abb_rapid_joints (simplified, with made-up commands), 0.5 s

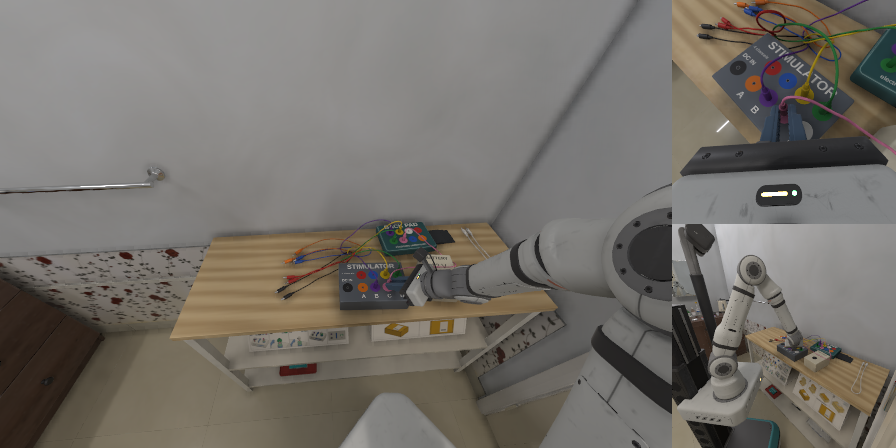R joints -33 21 134 88 40 -143, 350 355 81, -9 70 -70, 99 13 0, 11. Torso joints 407. Base. Head 46 43. Camera -19 210 663, 51 53 -68, 72 -69 0
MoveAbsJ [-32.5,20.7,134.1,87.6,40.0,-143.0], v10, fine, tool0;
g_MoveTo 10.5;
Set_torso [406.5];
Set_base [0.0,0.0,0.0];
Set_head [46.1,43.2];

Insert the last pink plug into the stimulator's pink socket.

MoveAbsJ [-32.7,22.9,134.0,90.0,39.7,-146.0], v20, fine, tool0;
g_MoveTo 0.5;
